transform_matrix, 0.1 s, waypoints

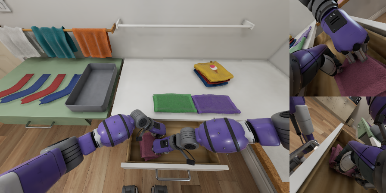R 259 -78 714, 0 0 -100, 1 100 0, 3, tips 15 35 124, 21 53 126, 7 53 126, -13 48 122. L 346 -77 716, 0 0 -100, 1 100 0, 2, tips 17 -35 124, 22 -52 126, 9 -52 126, -13 -47 122. Base. Head 0 52. Camera 140 0 1357, 62 0 -78, 0 -100 0
right matrix: -1.000 0.005 -0.002 0.259 0.005 1.000 -0.002 -0.078 0.002 -0.002 -1.000 0.714; gripper: 0.003; thumb: 0.015 0.035 0.124; index: 0.021 0.053 0.126; middle: 0.007 0.053 0.126; ring: -0.013 0.048 0.122
left matrix: -1.000 0.007 -0.003 0.346 0.007 1.000 0.003 -0.077 0.003 0.003 -1.000 0.716; gripper: 0.002; thumb: 0.017 -0.035 0.124; index: 0.022 -0.052 0.126; middle: 0.009 -0.052 0.126; ring: -0.013 -0.047 0.122
base: 0.000 0.000 0.000
head: 0.000 0.902

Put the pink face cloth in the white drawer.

right matrix: -1.000 0.005 -0.012 0.259 0.005 1.000 -0.003 -0.078 0.012 -0.003 -1.000 0.714; gripper: 0.000; thumb: 0.020 0.074 0.104; index: 0.018 0.027 0.113; middle: 0.005 0.040 0.119; ring: -0.013 0.047 0.121
left matrix: -1.000 0.008 0.005 0.346 0.008 1.000 0.012 -0.076 -0.005 0.012 -1.000 0.715; gripper: 0.000; thumb: 0.020 -0.075 0.103; index: 0.018 -0.026 0.113; middle: 0.005 -0.039 0.119; ring: -0.013 -0.048 0.122
head: 0.000 0.903
